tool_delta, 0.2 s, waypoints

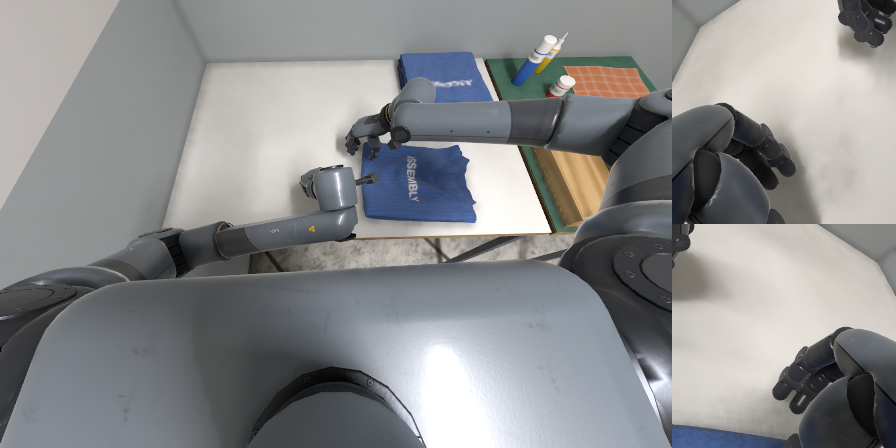R 81 554 448, 5 100 -3, -88 6 47, 43, tips 17 17 124, 26 77 124, 6 76 125, -15 77 121. L -33 552 297, 3 100 -6, 50 -6 -86, 42, tips 17 -17 124, 26 -76 125, 6 -76 125, -15 -76 121. Base. Head -3 69. Camera 606, 0 93 36, 100 0 0

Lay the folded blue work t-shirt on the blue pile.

R493496501499499494497t500503500i500499500m500500500r500498500 L517511501502500504496t500496499i500503499m500500500r500502500 B500500500
